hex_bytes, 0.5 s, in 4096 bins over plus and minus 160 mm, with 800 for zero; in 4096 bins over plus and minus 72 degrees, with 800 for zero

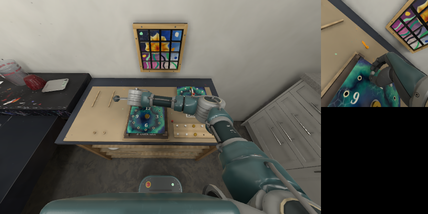R -130 570 427, 0 100 0, 0 0 100, 14, tips 15 31 124, 24 60 125, 6 62 125, -10 43 57, -22 41 52. Base. Head 0 54. Camera 1441, 0 81 59, 100 0 0

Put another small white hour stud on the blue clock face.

7F27F4720800800800B217FC7F97FF7FF80C8008008107FF8028038407FA7F583F800800800800800
